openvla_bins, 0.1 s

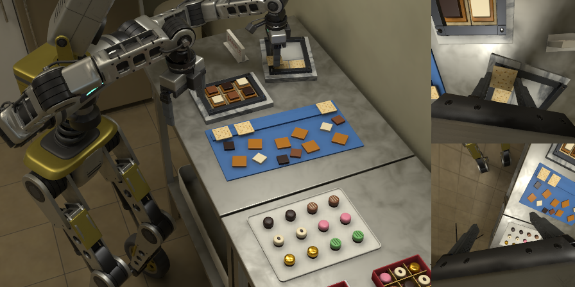R -72 -89 1569, 4 72 69, 59 -58 57, 110. L 192 -278 2104, 4 73 68, -11 -67 73, 49. Base. Camera 1329, -4 -72 -69

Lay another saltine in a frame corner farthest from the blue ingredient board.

128 128 128 128 128 128 255 132 115 142 128 130 130 106 128 128 128
